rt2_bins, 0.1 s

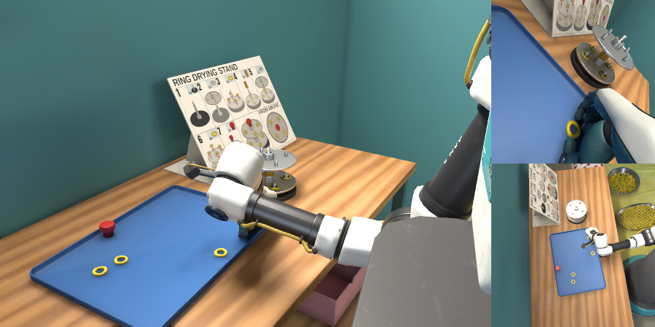R 445 -368 0, 0 0 -100, 12 -99 0, 18, tips 17 24 106, 17 70 107, 6 43 75, -10 40 66, -22 39 60. Base. Camera 137 380 502, 36 -85 -39, -92 -39 0

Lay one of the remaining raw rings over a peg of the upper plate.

0 128 128 128 128 128 128 217 128 132 128 128 124 129 128 128 128 128 128 128 128 128 128 128 128 128
